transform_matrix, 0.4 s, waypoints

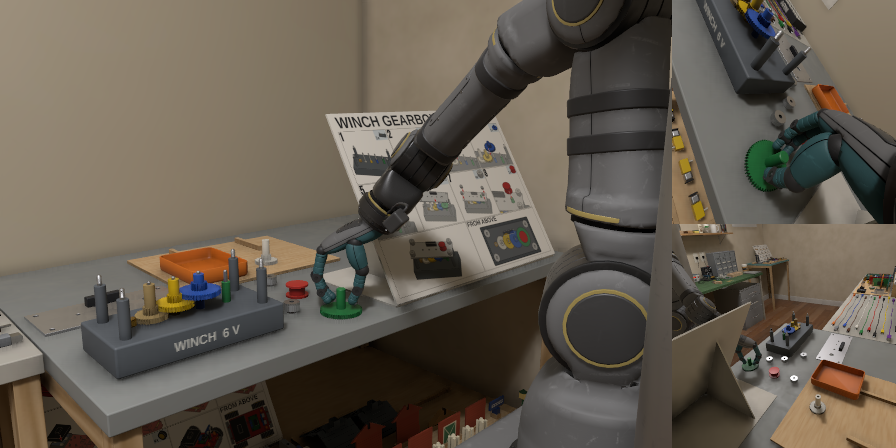R 429 -25 23, 0 0 -100, 90 44 0, 21, tips 12 22 104, 20 57 105, 5 56 105. Base. Camera -160 508 290, 73 -65 -20, -67 -75 -1
matrix: -0.437 0.899 0.000 0.429 0.899 0.437 -0.001 -0.025 -0.001 0.000 -1.000 0.023; gripper: 0.021; thumb: 0.012 0.022 0.104; index: 0.020 0.057 0.105; middle: 0.005 0.056 0.105
base: 0.000 0.000 0.000

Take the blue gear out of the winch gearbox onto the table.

matrix: -0.429 0.903 0.000 0.430 0.903 0.429 -0.001 -0.021 -0.001 0.000 -1.000 0.061
